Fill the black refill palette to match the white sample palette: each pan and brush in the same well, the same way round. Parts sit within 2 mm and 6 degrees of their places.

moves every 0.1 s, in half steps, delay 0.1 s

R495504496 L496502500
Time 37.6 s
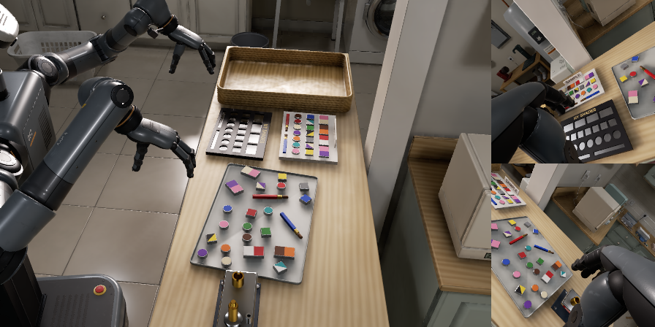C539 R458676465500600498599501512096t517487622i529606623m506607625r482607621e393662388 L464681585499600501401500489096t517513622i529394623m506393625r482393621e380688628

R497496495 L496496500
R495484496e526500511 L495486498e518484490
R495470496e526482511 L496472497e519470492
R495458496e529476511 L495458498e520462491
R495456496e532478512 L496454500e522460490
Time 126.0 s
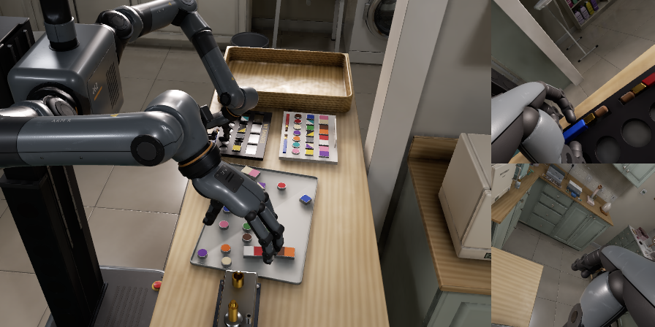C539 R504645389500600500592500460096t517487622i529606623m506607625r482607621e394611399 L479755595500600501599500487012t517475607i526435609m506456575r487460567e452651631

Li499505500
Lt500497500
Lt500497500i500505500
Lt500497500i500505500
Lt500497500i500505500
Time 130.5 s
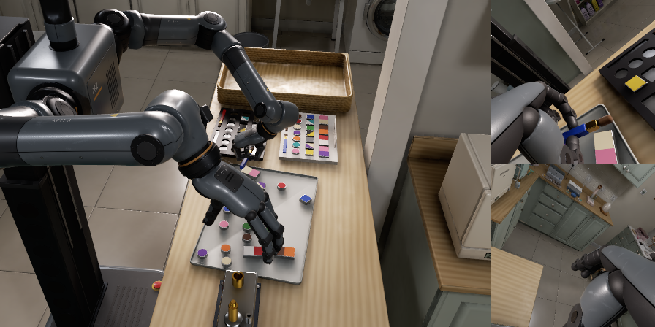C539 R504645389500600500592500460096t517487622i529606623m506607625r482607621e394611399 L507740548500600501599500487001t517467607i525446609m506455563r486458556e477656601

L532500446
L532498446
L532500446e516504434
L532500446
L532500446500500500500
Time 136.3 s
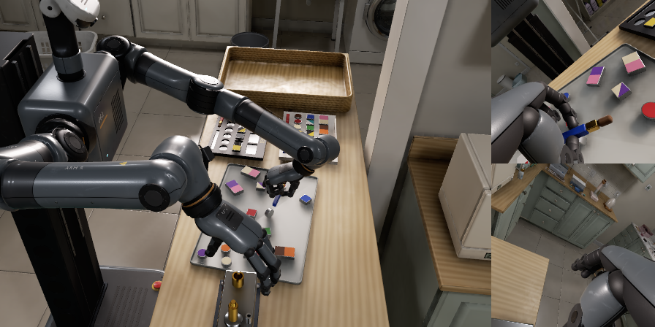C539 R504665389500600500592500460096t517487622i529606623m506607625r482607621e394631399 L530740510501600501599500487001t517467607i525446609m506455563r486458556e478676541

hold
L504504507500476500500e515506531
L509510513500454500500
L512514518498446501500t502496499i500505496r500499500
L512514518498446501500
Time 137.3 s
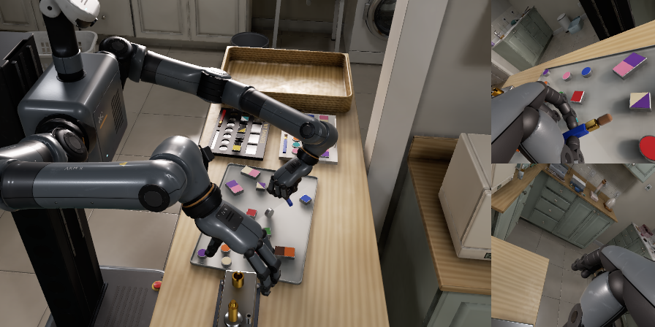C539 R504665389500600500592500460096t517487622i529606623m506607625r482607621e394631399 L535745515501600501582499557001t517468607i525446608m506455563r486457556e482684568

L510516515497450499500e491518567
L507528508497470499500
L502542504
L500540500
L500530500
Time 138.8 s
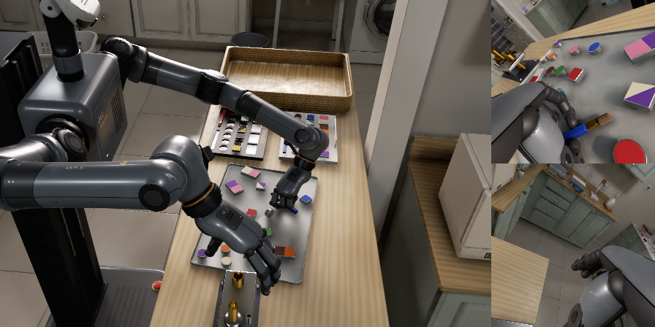C539 R504665389500600500592500460096t517487622i529606623m506607625r482607621e394631399 L536758518500600500563500578009t517473608i525440608m506455565r486458557e480691577

Lt500501500m500500506r500501505
Lt500498500m500500506r500501505
Lt500497500r500501504
L500498500m500501503r500501503
L500488500
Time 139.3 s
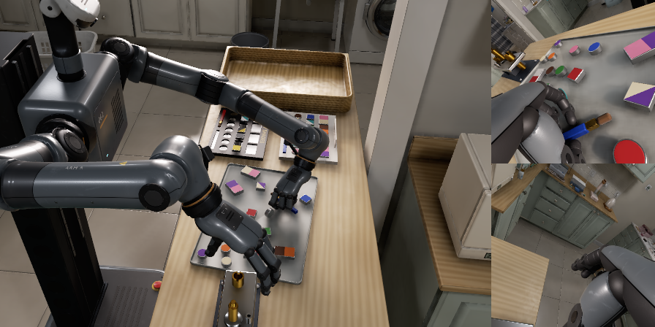C539 R504665389500600500592500460096t517487622i529606623m506607625r482607621e394631399 L536758518500600500562500578010t518473608i525436609m506456574r487459565e480691577

L500478500
L500484500
hold
hold
L500498500
R500490500e498488501 L500490500e500488500
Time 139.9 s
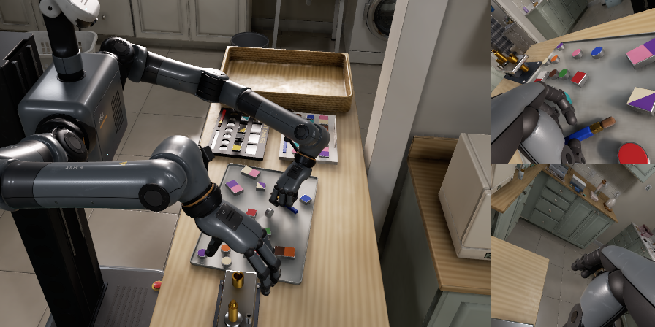C539 R504665389500600500592500460096t517487622i529606623m506607625r482607621e394631399 L536755518500600500562500578009t518472608i525436609m506456575r487460566e480690578

R498474501e498474501 L500476500e500472500
R498460501e500462500 L498460501e501462502
R498450501e502460499 L498450501e500458504
R500450500e502460499 L498450501e500456504
R500456500e502460499 L500456500e500458500
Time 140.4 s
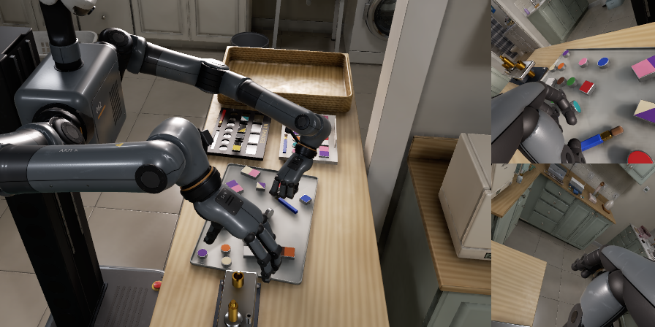C539 R504656390500600500592500460096t517487622i529606623m506607625r482607621e394624399 L536745518500600500563500578009t518472608i525436609m506456575r487460566e480683579

R500460500e500458500 L501460502e499458498
R500460500e500456500 L500462500e499458498
R500466500e498456501 L500466500e500460496
R498480501e496468502 L500480500e500474496
hold
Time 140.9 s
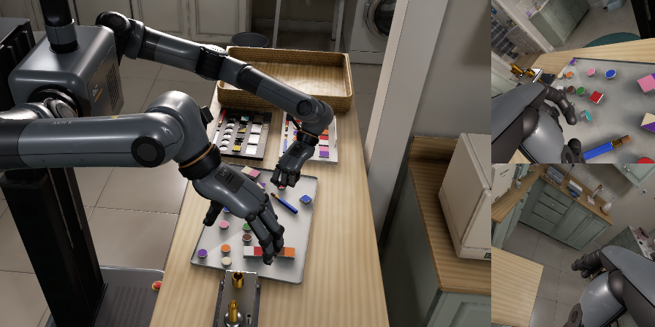C539 R504645389500600500592500460096t517487622i529606623m506607625r482607621e394612398 L536734518500600500562500578009t518472608i525436609m506456575r487460566e480671578

hold
R502500499 L500500500
hold
hold
Lt500501502i500498503m500500502
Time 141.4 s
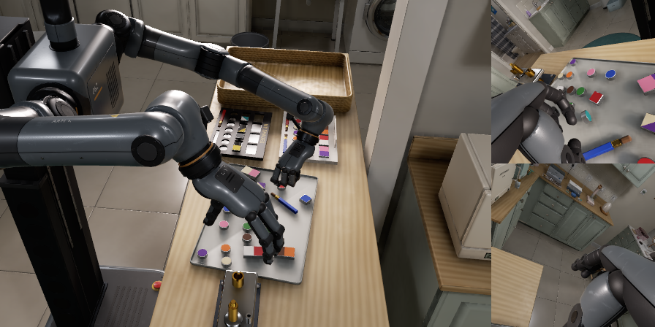C539 R504645389500600500592500460096t517487622i529606623m506607625r482607621e394611399 L536735518500600500562500578009t518472608i525436609m506456575r487460566e480670578

Lt499507509i501488512m500498514
Lt499523515i502473516m500485534
Lt499534512i503464510m500455545
Lt500531506i503471502m500446534
Lt501520499m500453514
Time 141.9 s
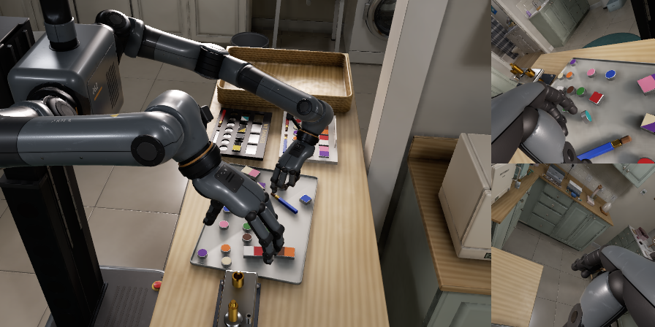C539 R504645389500600500592500460096t517487622i529606623m506607625r482607621e394611399 L536735518500600500562500578066t516499623i528403625m506430618r487460566e480670578

Lm500475502
Lm500489500
Lt500497501i500501500m500500499
L500500500500492500500t500491502i499506502m500508500
L500498500500478500500t500486502i499511501m500511500
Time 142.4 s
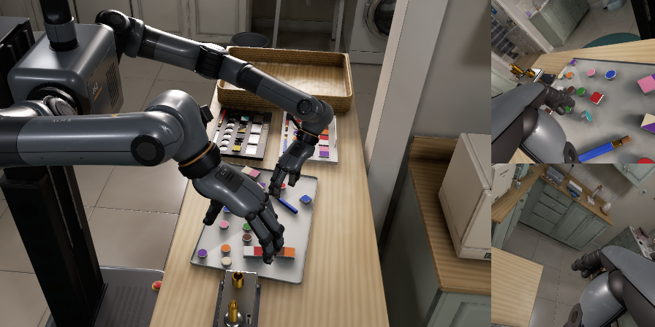C539 R504645389500600500592500460096t517487622i529606623m506607625r482607621e394611399 L536734518500600500562500579096t517511622i529395624m506396624r487460566e480670578

L501498502500462500500t500485501i499515501m500513500
L499500503500448500500t500489500m500512500
L499502503500438500500t499491500i499510500m500512500
L499502503500436500500t499489500i499511500m500512500
L499504503499436498500t500488500i499511500m500512500e475504562
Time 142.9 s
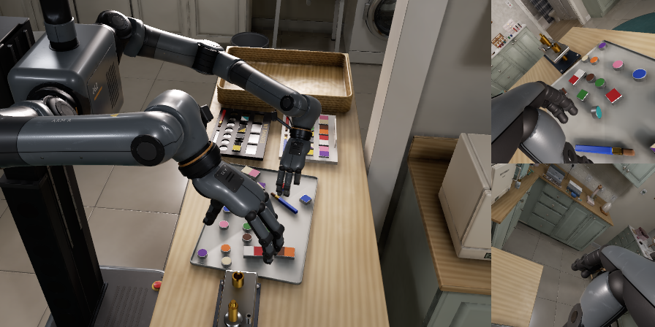C539 R504645390500600500592500460096t517487622i529606623m506607625r482607621e394611399 L536735518500600501522499598061t517492624i527413625m506415625r487460566e476674591

L500506500499436498500t500490500i499510500m500512500
L500506500500436500500t500491500i499512500m500512500
L499504503500436500500t500491500i499513500m500511500
L499504503499436498500t500490500i499507500m500505500
L498504501497436499500t500495500i500505500m500504500
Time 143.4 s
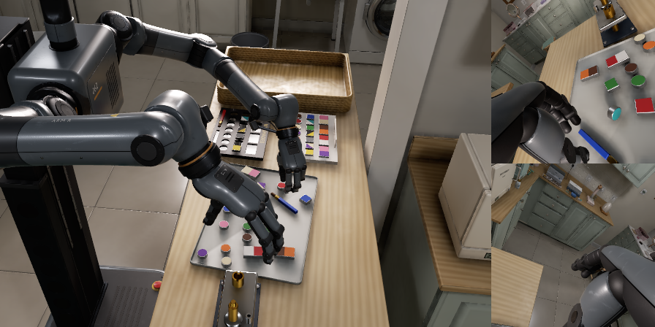C539 R504645389500600500592500460096t517487622i529606623m506607625r482607621e394611399 L536736519500600501462499592027t517476624i525432625m506433625r487460566e469675605

L499506498497438499500t500499499i500503499m500501499
L500506500500436500500t500496498i500505499m500504499r500500499
L500506500500436500500t500498500i500501500m500501500r500500501
L501506502502436499500
L499506503502436499500r500500501
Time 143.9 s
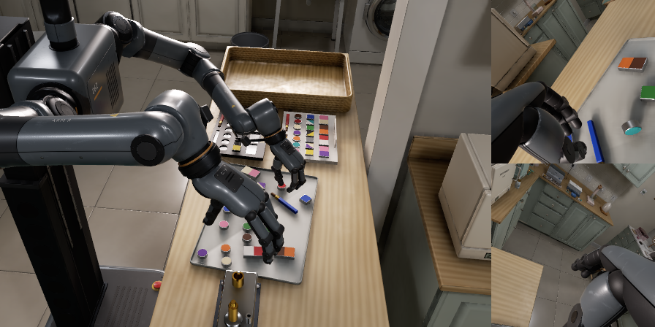C539 R504645389500600500592500460096t517487622i529606623m506607625r482607621e394611399 L536737518500600500417500555018t517471623i525436625m506436624r487460566e463684606

L499506503502434499500
L498506501500434500500
L500506500500436500500
L499508503503436501500
L498506501503436501500
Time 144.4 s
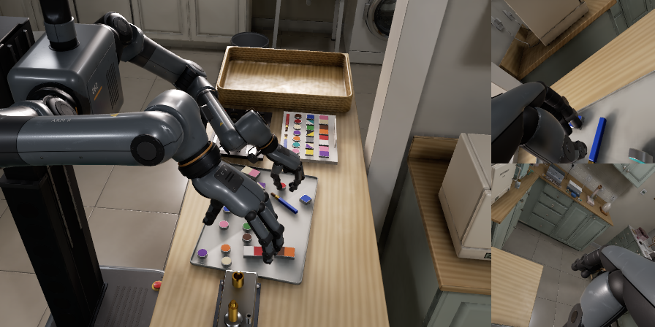C539 R504645389500600500592500460096t517487622i529606623m506607625r482607621e394611399 L536739519500600499400500498018t517471624i525436625m506436624r487460567e460694596

L498506501503436501500e508514439
L498506501503434501500
L498506501501440502500
L498510501501450502500
L498518501503466501500
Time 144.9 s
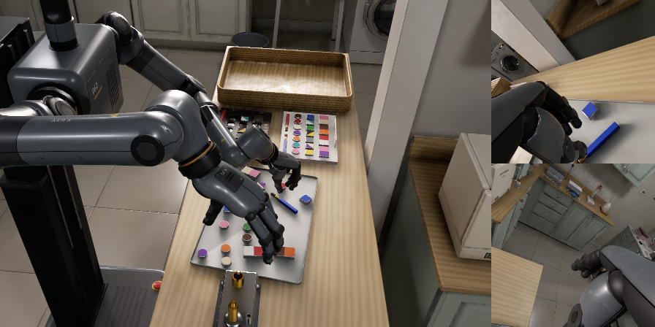C539 R504645389500600500592500460096t517487622i529606623m506607625r482607621e394611399 L536740519500600499418500443018t517471624i525436625m506436624r487460567e461699580

L498526501503484501500
L500522500
L500510500500498500500
hold
hold
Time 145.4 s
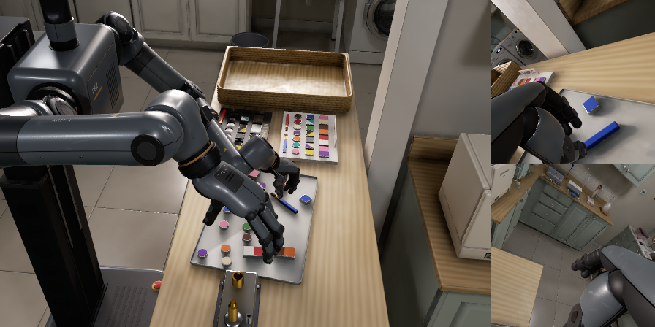C539 R504645389500600500592500460096t517487622i529606623m506607625r482607621e394611399 L536744519500600501425500433018t517471624i525436625m506436624r487460567e461700574

L500520500
L500540500498502501500t500498500i500501500e498502501
L500540500i500502500m500501500
L500530500t500496500i500504500m500503500
L499518498500500500500t500494500i499506500m500505500
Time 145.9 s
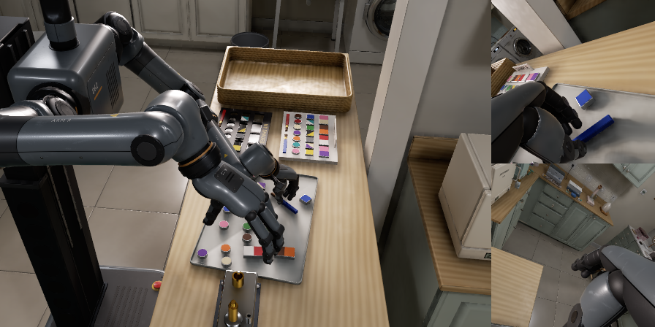C539 R504645389500600500592500460096t517487622i529606623m506607625r482607621e394611399 L536751519499600500425499434016t517469624i525437625m506436625r487460567e461700574

L498508501t500494500i499506500m500505500
Lt500494500i499506500m500505500
Lt500498499i500503499m500501500
Lt501494498i500504499m500502499r500500499
L500504500t501491497i500504498m500502498r500500497
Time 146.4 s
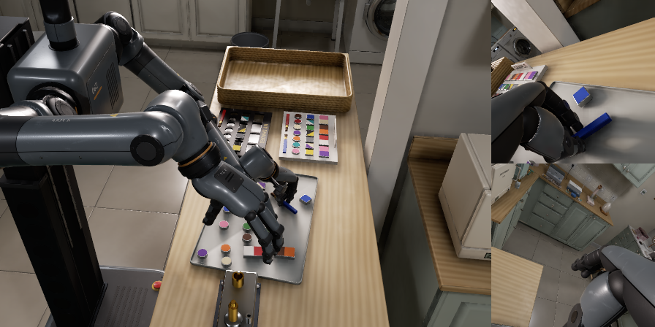C539 R504645389500600500592500460096t517487622i529606623m506607625r482607621e394611399 L535753519499600500425500434008t516466624i524442625m506441625r487460567e460700573

hold
L500502500i500505499m500503499r500500497
L500500500r500500497
L501488502
L500470504500502500500i500505498r500500497
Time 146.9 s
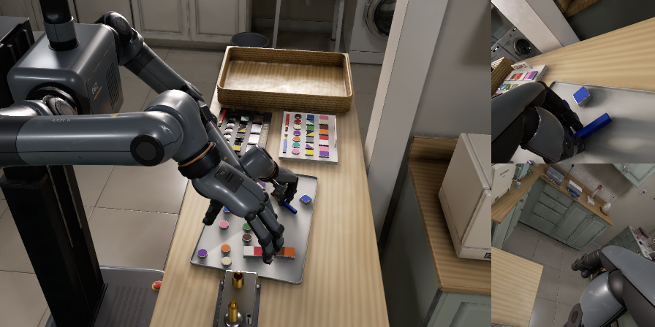C539 R504645389500600500592500460096t517487622i529606623m506607625r482607621e394611399 L535753519499600500425500434007t516465624i524442626m506441625r487460562e460700573

L495448521502506499500
L487440543501510497500
L475452580502518495500r500499498e477502599
L464470609503528494500e456498631
L453488619504532495500e435490640
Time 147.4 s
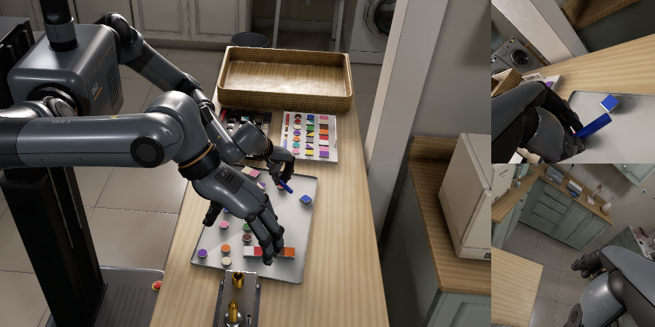C539 R504646389500600500592500460096t517487622i529606623m506607625r482607621e394611399 L532740532503600501418503443007t516465624i524442625m506441625r487459559e458700587

L448496617504532495500e420476637
L442500614505532493500e408460632
L433500610505532493500e400440625
L425500605506532494500e396420614
L421500601506532494500e395396599
